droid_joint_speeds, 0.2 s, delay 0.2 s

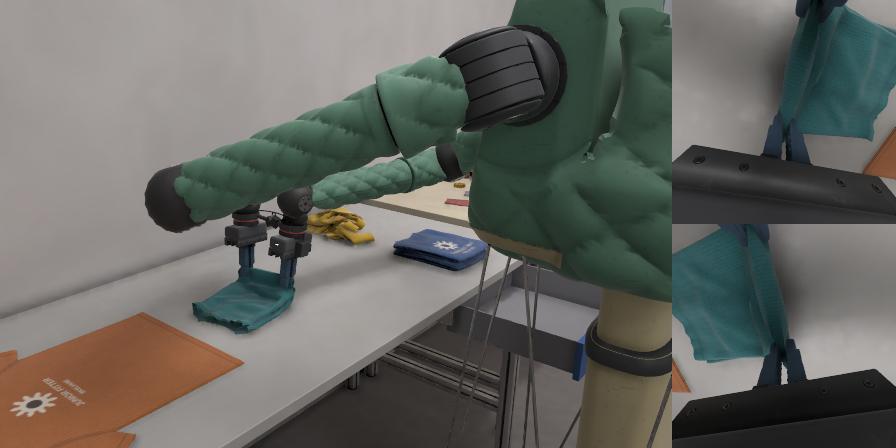R joints 56 23 -84 101 56 -81 72, 662 88 860, 6 12 -99, 10 -99 -11, 9. L joints 65 30 -88 87 69 -86 -115, 790 102 860, -8 10 -99, -10 99 11, 7. Torso joints 840. Base. Camera -352 1113 1473, 61 -73 -31, -77 -64 0

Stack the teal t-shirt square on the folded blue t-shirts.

[0.11, -0.16, 0.07, 0.06, 0.04, -0.24, 0.15, 0.94, 0.09, 0.21, 0.11, 0.23, 0.12, -0.09, -0.04, 0.96, 0.001, 0.000, 0.000, 0.00]
